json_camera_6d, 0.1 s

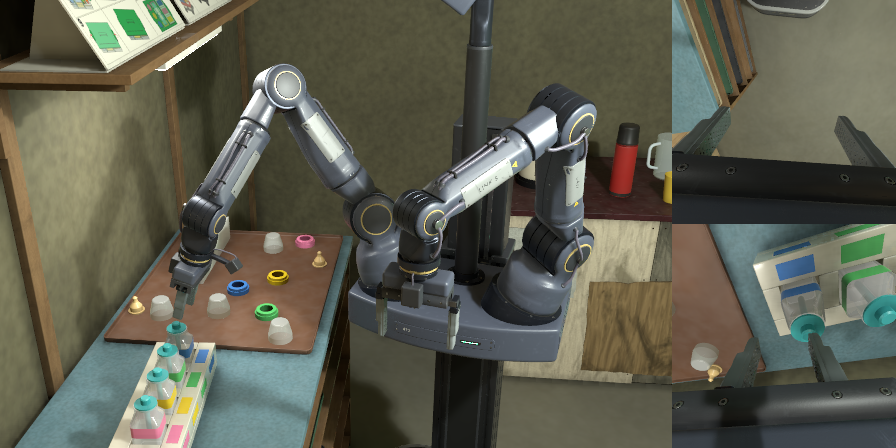R -324 174 1614, -27 85 45, -21 41 -89, 50. L 137 188 1295, 2 91 42, 93 14 -34, 110. Base. Camera 988, -1 -91 -41
{"right": {"position": [-0.324, 0.174, 1.614], "rotation": [0.939, 0.338, -0.070, -0.213, 0.407, -0.888], "gripper": 0.050}, "left": {"position": [0.137, 0.188, 1.295], "rotation": [0.370, -0.391, 0.843, 0.929, 0.140, -0.343], "gripper": 0.110}, "base": [0.000, 0.000, 0.000]}

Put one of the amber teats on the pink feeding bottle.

{"right": {"position": [-0.297, 0.155, 1.659], "rotation": [0.946, 0.315, -0.082, -0.211, 0.401, -0.891], "gripper": 0.050}, "left": {"position": [0.137, 0.188, 1.296], "rotation": [0.370, -0.390, 0.843, 0.929, 0.140, -0.343], "gripper": 0.110}, "base": [0.000, 0.000, 0.000]}
